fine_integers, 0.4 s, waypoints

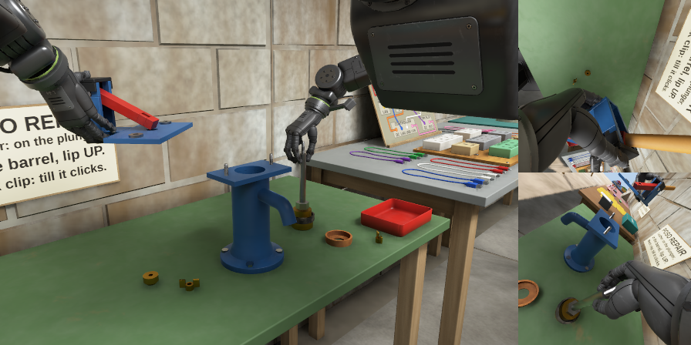R 546 -143 182, 0 -2 -100, 8 100 -2, 16, tips 14 27 104, 20 52 104, 5 58 105, -8 35 48, -18 33 44. L 517 334 349, 75 -66 -7, 12 3 99, 81, tips 13 10 103, 19 -95 102, 4 -94 105, -9 -96 100, -24 -82 89. Base. Camera -193 462 414, 81 -52 -27, -55 -84 -2
54640,-14256,18189,1210,31365,-376,1571,1438,2656,10393,1985,5194,10427,528,5780,10520,-794,3459,4769,-1829,3340,4373,51708,33364,34863,14837,7642,5646,8060,1321,989,10295,1893,-9499,10177,384,-9385,10516,-925,-9624,9998,-2386,-8219,8885,0,0,0

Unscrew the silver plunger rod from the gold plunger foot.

54354,-14158,18350,11736,29152,-24,1386,1377,2739,10363,1969,5191,10410,528,5522,10519,-800,3467,4760,-1753,3366,4343,51578,33311,35211,14686,7769,5487,7711,1646,-3308,10295,1615,-4764,10597,427,-6187,10493,-969,-7371,10484,-2385,-8215,8887,3,-21,-1
